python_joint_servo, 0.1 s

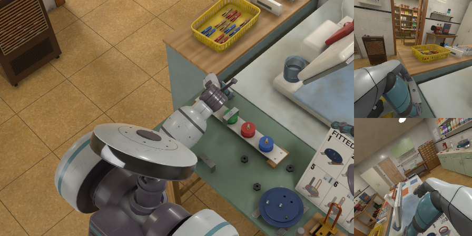R joints 58 75 -7 131 -110 62 -77, 619 -284 1386, 43 77 -47, 87 -50 -2, 119, tips 21 -14 152, 30 130 154, 6 130 155. L joints 35 12 -6 98 -21 -77 95, 798 343 842, 57 -13 -81, -21 -98 0, 44, tips 21 -13 153, 22 -101 155, 9 -54 89. Torso joints 505. Camera -258 -520 2547, 39 44 -81, 68 -73 -6
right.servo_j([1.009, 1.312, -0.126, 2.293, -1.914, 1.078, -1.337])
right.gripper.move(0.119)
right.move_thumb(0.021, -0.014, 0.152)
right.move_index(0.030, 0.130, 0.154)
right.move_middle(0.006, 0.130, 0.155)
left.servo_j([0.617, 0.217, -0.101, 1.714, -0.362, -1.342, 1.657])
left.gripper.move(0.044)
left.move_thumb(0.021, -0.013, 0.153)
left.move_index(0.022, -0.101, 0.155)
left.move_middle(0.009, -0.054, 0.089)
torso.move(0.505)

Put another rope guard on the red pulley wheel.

left.gripper.move(0.029)
left.move_thumb(0.023, -0.032, 0.151)
left.move_index(0.024, -0.082, 0.153)
left.move_middle(0.009, -0.054, 0.086)
